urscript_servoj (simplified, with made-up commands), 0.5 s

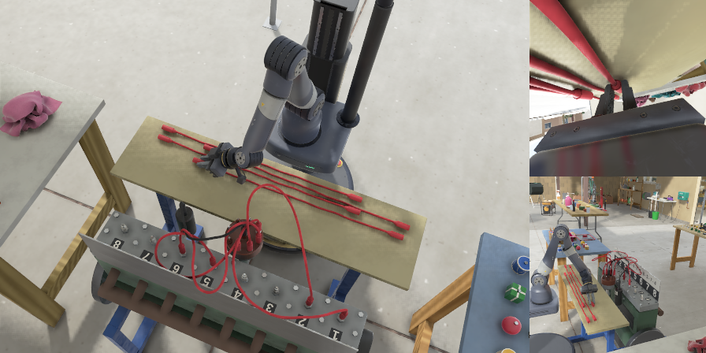R joints 14 30 117 -75 50 -44, 363 -248 17, -1 -76 -65, 100 0 -1, 16. Torso joints 375. Base. Camera 1100 217 1419, -47 -15 -87, -37 93 4
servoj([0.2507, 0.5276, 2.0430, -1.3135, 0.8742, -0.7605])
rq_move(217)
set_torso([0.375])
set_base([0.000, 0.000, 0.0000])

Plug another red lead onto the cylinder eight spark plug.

servoj([0.2687, 0.4454, 1.9516, -1.1106, 0.9200, -0.9904])
rq_move(254)
set_base([0.000, 0.000, 0.0001])
